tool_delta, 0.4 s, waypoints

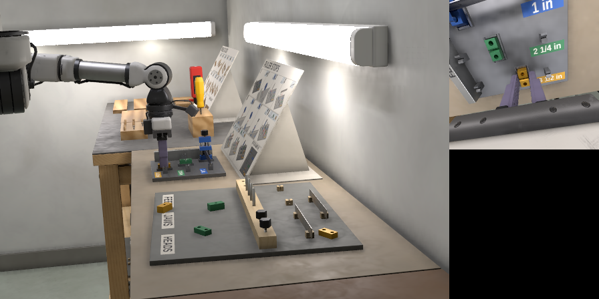R -176 371 1624, 0 100 0, 13 0 -99, 20. Base. Camera 404, -1 21 98, 100 5 0

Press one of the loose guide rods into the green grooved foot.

R514526475500500501500 B500500500
